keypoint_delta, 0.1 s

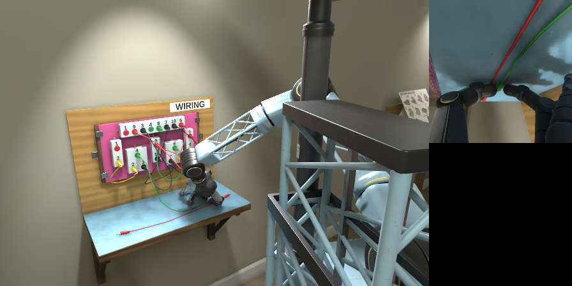R -32 591 1114, 19 82 54, -84 -15 52, 11, tips 0 -19 158, 30 125 157, 0 16 160, -30 125 157. Base. Camera 1342, 0 29 96, 100 1 0

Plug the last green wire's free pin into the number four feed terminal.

R500502500492499505506502496t500503500i500500500m500494499r500500500 B500500500
